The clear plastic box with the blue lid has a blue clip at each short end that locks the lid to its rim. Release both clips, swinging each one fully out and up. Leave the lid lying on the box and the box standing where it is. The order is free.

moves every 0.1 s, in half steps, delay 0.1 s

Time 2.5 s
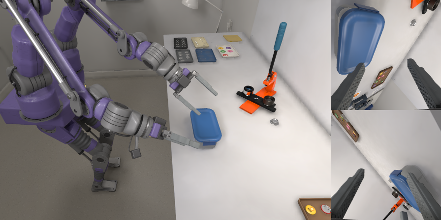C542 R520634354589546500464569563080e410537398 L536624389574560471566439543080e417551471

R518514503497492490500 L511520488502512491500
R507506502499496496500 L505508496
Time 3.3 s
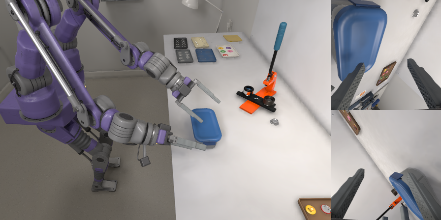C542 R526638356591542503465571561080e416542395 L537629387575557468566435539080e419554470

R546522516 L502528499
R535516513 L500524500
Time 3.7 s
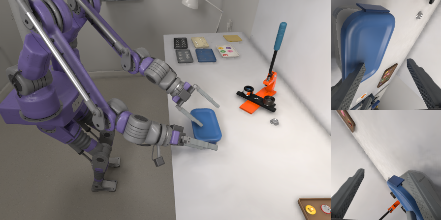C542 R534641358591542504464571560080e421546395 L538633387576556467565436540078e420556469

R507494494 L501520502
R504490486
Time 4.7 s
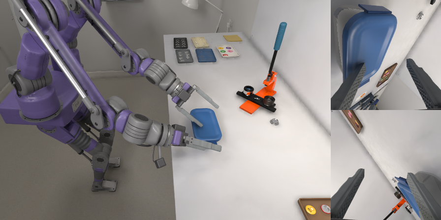C542 R534635353590543504464572560080e418544394 L537633387576556467565436541077e420556469

R501496498 L502516499
R500502494 L502506499
R493504490 L501496502
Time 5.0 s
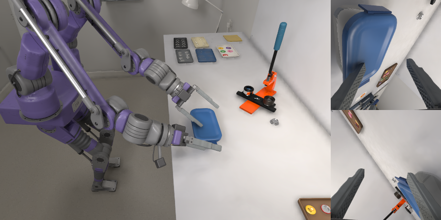C542 R534635353590543504464572560080e418544394 L538633387576556467565436541078e420556469

R472496491500498500500 L491480511506492498500
R456480505499492502500 L481468526503484495500
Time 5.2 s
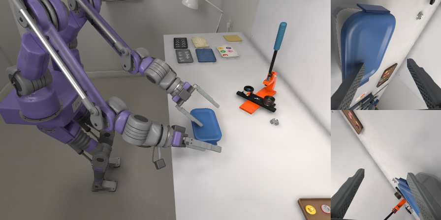C542 R533636352590543504464571560080e417543394 L538632388576557468565436541080e419555470

R466460533498482507500 L467466549499478490500
R493448560499474511500 L454478570499474490500
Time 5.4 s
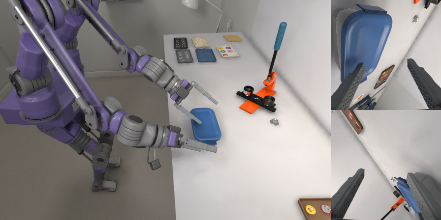C542 R528633353590544507461571558080e413540396 L535628391579555474560434545080e416550472

R518458582498470513500 L450494577499472490500
R531476593497468511500 L452510579499472490500
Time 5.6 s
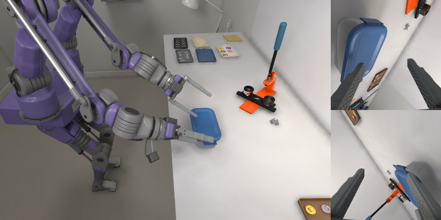C542 R528627360586548516452570553080e410537399 L529626399584551482553432551080e412546474

R537492598497468511500 L458526577499472488500
R536502596497470511500 L463536571499472490500
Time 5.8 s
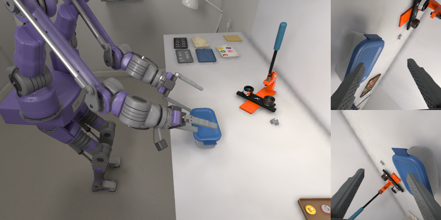C542 R532625371582552525443568545080e411537401 L524628408587548490544431557080e410544475

R529508579498476509500 L474540553500476492500
R521510556500482506500 L487536533500482494500
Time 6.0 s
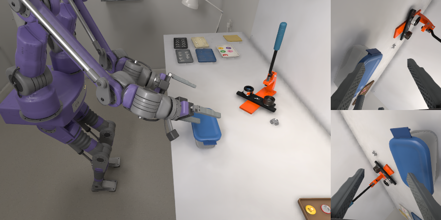C542 R536625381576556533435566538080e413538402 L521632415590544498536429561080e411545473

R510508528499490504500 L496522514
R503502510 L499508504
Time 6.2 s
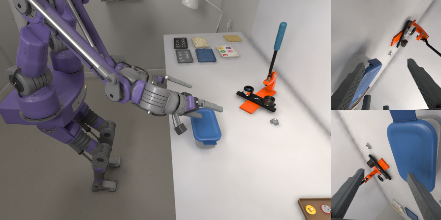C542 R538626386573557537432565534080e415539403 L520635418591542503531429563080e412546472

hold
hold
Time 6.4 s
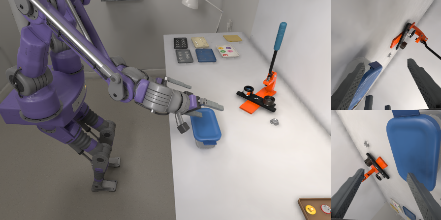C542 R538626387572558537431564534080e415538403 L520636418591542504531429563080e412547472

R498516501 L526514495
R498530501 L549526488
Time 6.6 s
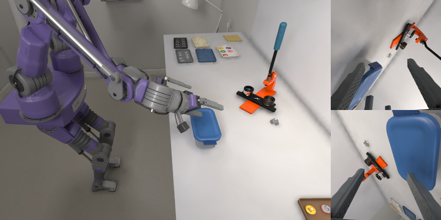C542 R538627387573558537431564534080e415539403 L520636418591542504531429563080e413548471

R500532500 L552528487
R500526500 L540522488
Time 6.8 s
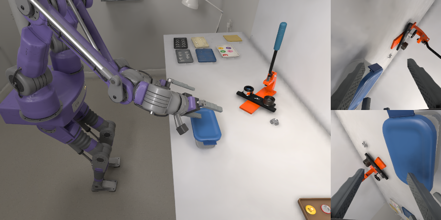C542 R537630387573558537431564534080e417540402 L526639416591542504531428563080e416552470

R498520501 L529514493
R500522500 L520506498
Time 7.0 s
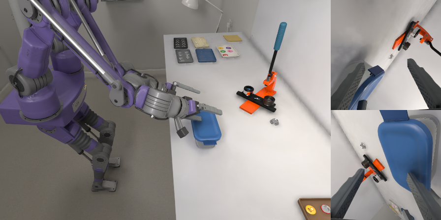C542 R537632387573557537432564534079e418541402 L530641415591542504531429563080e418555468

R500520500 L511498501
L504492505
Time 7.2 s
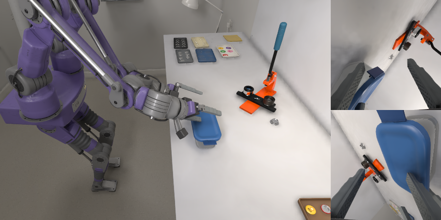C542 R537633387573557538432564535078e418541401 L532641416591542504531429563080e419555469

L499490511
L499488517
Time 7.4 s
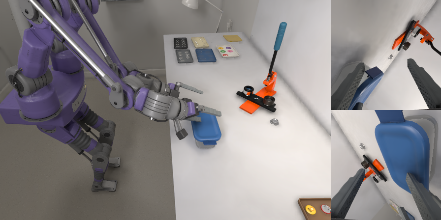C542 R537633387573557538432564535077e418541401 L532641416590542503531429563080e418554469

L498482523
L498480523
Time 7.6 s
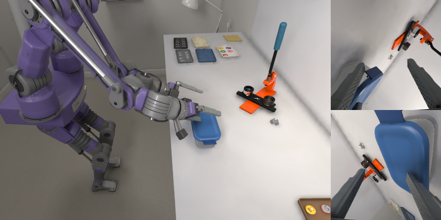C542 R537633387573557539431563536078e418541401 L531640418590543504531428562080e418553471

L500480513
L500482506
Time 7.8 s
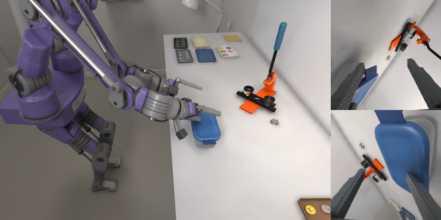C542 R537633387573557538432564536078e418541401 L531637420591542503531429563080e417551472

L501488504
hold
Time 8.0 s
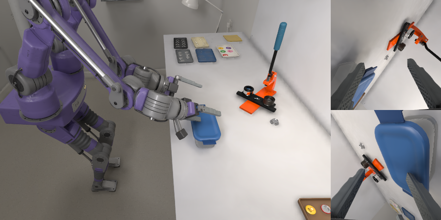C542 R537633387573557538431564536078e418541401 L531636421590542504531429563080e416550473

hold
R504504499 L499504504
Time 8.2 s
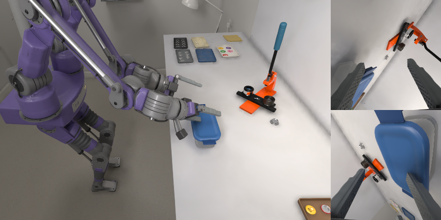C542 R537633387573557538431563536078e418541401 L531636421590543504531429563080e416550473

R501492498 L494508508
R497470488 L474502510
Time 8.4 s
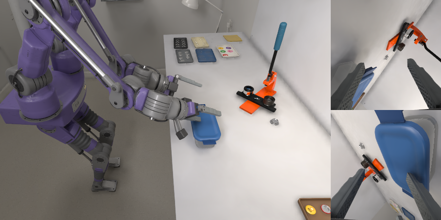C542 R537633387572557538431564535079e417541402 L530636422590542504531428563080e416549473

R486448475 L451492510
R470436455 L437476519
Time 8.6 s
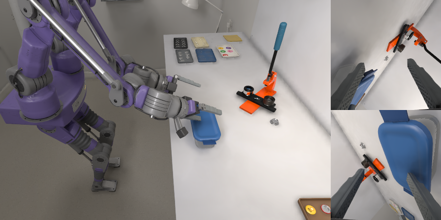C542 R537629385572558538431564534080e414538402 L527636422591542503531429563080e414547474

R455438432499500498500 L436462529
R447450418 L443452533
